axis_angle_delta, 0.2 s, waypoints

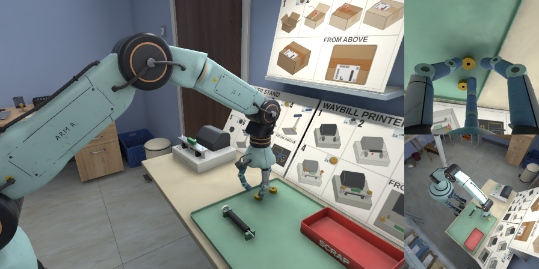R 570 -126 43, -1 0 -100, 49 87 0, 34, tips 0 -25 147, 21 13 147, -22 13 147. Base. Camera 32 -499 488, 60 70 -37, 75 -67 -5

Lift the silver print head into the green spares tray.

position: 0.6 2.2 2.0; rotation: 0.00 0.00 -1.00 4.5; gripper: 3.4; thumb: 0.0 -0.1 0.0; index: 0.1 0.1 0.0; middle: 0.0 0.0 0.0
base: 0.0 0.0 0.0
